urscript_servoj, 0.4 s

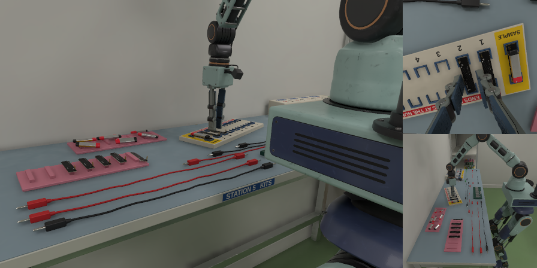R joints 17 48 5 91 -5 41 -29, 562 -126 49, 0 1 -100, -32 95 1, 25. Torso joints 398. Base. Camera -188 500 284, 77 -58 -27, -60 -80 4
servoj([0.2958, 0.8369, 0.0841, 1.5861, -0.0821, 0.7195, -0.5059])
rq_move(208)
set_torso([0.398])
set_base([0.000, 0.000, 0.0000])

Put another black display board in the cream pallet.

servoj([0.1682, 0.7555, 0.0720, 1.6716, -0.0652, 0.7197, -0.3539])
